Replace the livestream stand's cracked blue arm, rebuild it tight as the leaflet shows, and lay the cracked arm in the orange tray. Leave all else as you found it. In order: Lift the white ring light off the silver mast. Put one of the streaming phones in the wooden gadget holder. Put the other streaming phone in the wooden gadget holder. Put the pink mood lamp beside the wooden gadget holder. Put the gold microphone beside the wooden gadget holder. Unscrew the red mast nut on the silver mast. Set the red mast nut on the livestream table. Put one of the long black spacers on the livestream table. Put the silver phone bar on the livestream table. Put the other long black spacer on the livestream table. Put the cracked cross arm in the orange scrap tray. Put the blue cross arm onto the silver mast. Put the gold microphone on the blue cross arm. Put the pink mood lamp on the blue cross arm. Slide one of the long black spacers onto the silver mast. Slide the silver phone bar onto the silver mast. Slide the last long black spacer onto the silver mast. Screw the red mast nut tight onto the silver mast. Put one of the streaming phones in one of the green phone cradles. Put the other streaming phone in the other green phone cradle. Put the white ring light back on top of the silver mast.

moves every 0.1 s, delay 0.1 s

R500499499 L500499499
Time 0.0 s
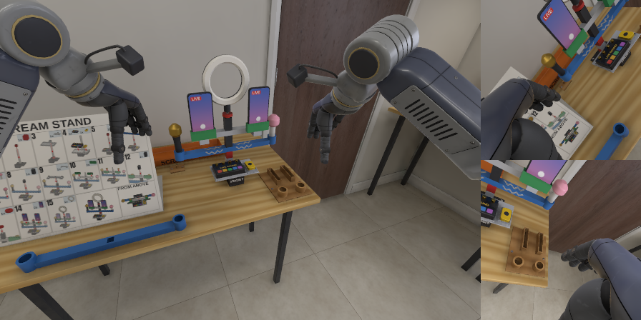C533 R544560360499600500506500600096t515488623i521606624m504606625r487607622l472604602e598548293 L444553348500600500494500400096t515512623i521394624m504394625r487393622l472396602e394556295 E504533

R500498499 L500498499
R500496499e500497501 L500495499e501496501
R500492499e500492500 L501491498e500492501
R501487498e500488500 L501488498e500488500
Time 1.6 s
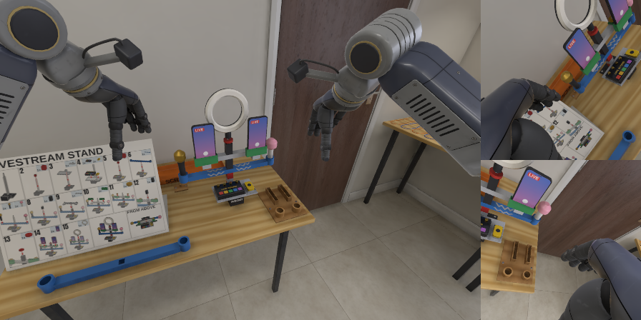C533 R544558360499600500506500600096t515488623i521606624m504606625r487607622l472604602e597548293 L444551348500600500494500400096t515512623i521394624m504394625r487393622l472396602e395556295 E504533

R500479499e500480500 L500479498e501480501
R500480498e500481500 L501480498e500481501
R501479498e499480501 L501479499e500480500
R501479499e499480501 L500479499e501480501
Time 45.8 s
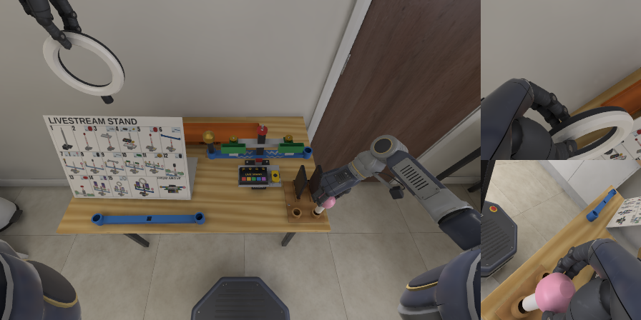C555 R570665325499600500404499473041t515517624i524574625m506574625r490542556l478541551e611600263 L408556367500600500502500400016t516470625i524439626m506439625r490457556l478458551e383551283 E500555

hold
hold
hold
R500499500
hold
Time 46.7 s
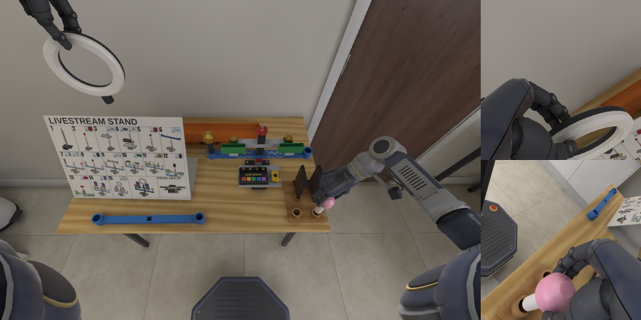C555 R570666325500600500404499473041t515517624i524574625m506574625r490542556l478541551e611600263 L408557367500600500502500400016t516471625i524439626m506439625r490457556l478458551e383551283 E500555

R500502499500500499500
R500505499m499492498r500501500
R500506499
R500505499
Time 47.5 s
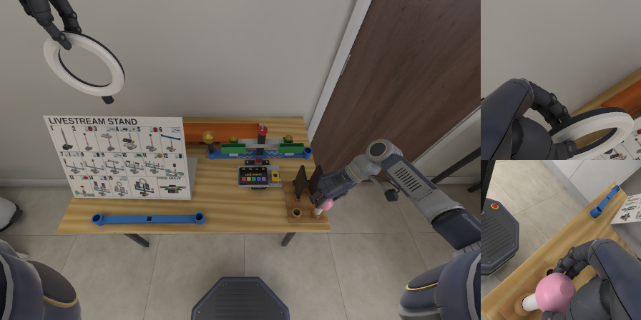C555 R570670325500600499404500473041t515518624i524574625m506574625r490543556l478541551e610601264 L408557367500600500502500400016t515470625i524440626m506439625r490457556l478458551e383551283 E500555

R500512499
R500510499
Rt500518496
R500501498
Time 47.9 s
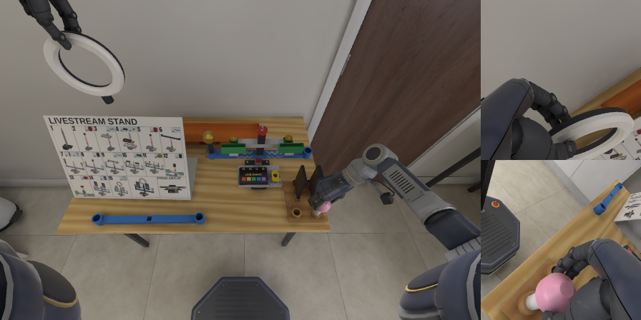C555 R570675325500600499404500473041t515518624i524574625m506574625r490543556l478541551e608603264 L408557367500600500502500400016t515470625i524440626m506439625r490457556l478458551e383551283 E500555

hold
hold
R500500499t501514498i500493499m500494499
Rt500505500i500498500m500498500
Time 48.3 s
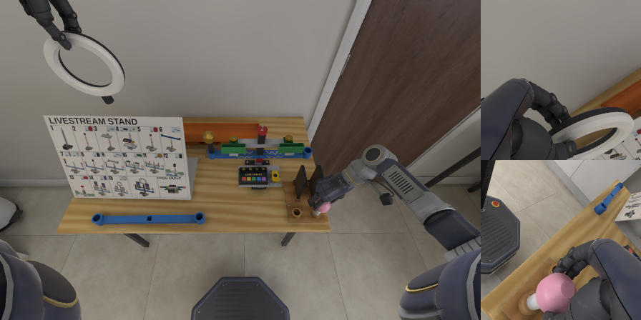C555 R570675325500600500404500473041t514518624i524574625m506574625r490543556l478541551e608603264 L408557367500600500502500400016t515470625i524440626m506439625r490457556l478458551e383551283 E500555

R500499499t500499500i500501500m500501500
R501497499t500498500i500502500m500502500
R501488499t500497500i500503500m500503500
R499477500500501500500t500496500i500504500m500504500e508490501
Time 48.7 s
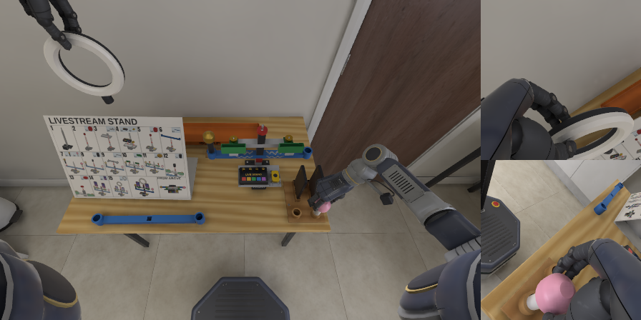C555 R570674325501600499404500473045t514515624i524576626m506576626r490543556l478541551e608603264 L408557367500600500502500400016t515470625i524440626m506439625r490457556l478458551e383551283 E500555

R492468503500503500500t501493500i500509500m500509500r500498503l500500503
R483464507500506500500l500499503
R471467514500510500500r500498507l501498506
R461473519500513500500m501502500r500500504l500499503e496497516
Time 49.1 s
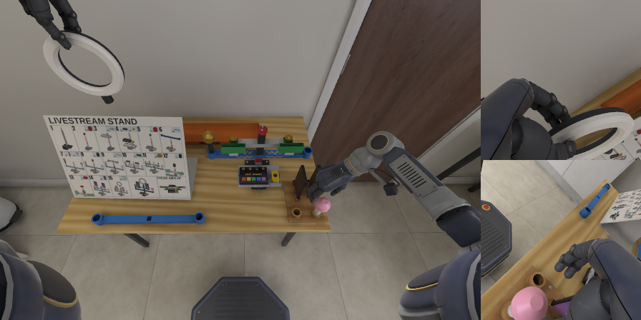C555 R565660328501600499402501480061t514509624i524585626m506585626r490541559l478541554e611599264 L408556367500600500502500400016t515470625i524440626m506439625r490457556l478458551e383551283 E500555

R458476521500515500500r500500503l500500503e495496519
R458476521501516500500r500500502l500500502e493496521
R457476521501515500500e491496523
R457476521501515500500r500500502e490495526
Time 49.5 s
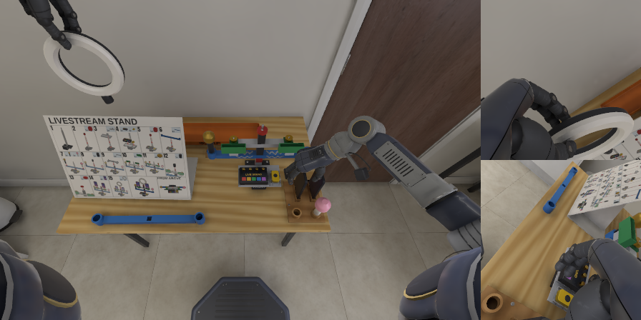C555 R547649337501600499400501502062t514508624i524585626m507586626r490541564l478540558e609598272 L408557367500600500502500400016t515470625i524440626m506439625r490457556l478458551e383551283 E500555

R458476521501515501500r500500502l501500501e489493527
R458476521501516501500e487491528
R458476521501516500500r500499501e484489530
R458476520501515500500l500499501e481487532
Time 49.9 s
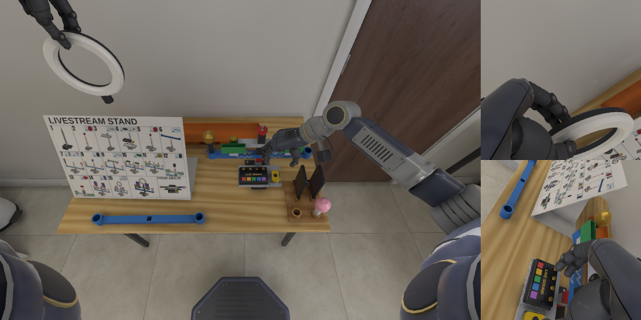C555 R527639347501600499403501525062t514508624i524585626m507586626r490541566l479540559e604594284 L408556367500600500502500400016t515470625i524440626m506439625r490457556l478458551e383551283 E500555

R458475521501515501500e478485533
R458476521500516501500e475484533
R457479521500516500500e471484532
R456484522501516500500e466485530
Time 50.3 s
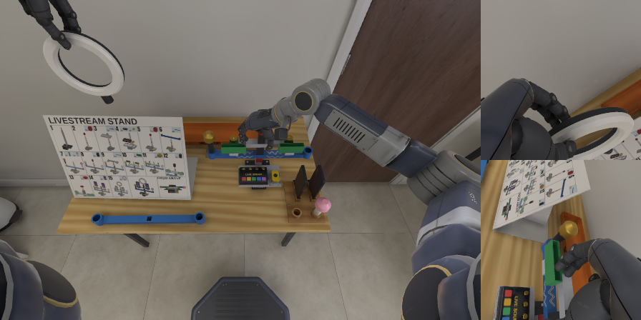C555 R509628357500600499412501547062t514508624i524585626m507586626r490540566l479539560e595587298 L408556367500600500502500400016t515470625i524440626m506439625r490457556l478458551e383551283 E500555

R455492522502516501500e462488527
R455501522501516501500e458492523 L501499498
R457512522501516500500e454497519
R459519521501516500500e452500515
